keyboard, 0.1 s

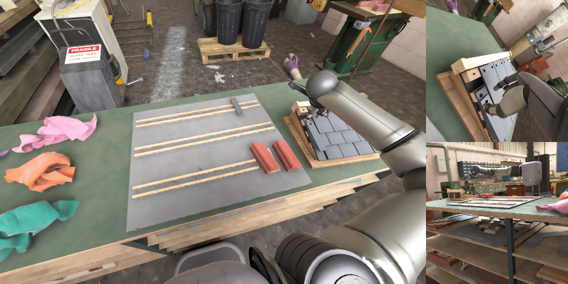R 366 420 432, 2 100 4, 91 -3 41, 21, tips 13 16 104, 13 63 105, 6 37 54, -8 35 48. Base. Head -14 53. Camera 1357, 0 80 61, 100 0 0

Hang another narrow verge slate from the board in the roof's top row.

> a9 r11 w4 i1 e1 thumb -1 -1 0 index -1 1 0 ring 0 0 1
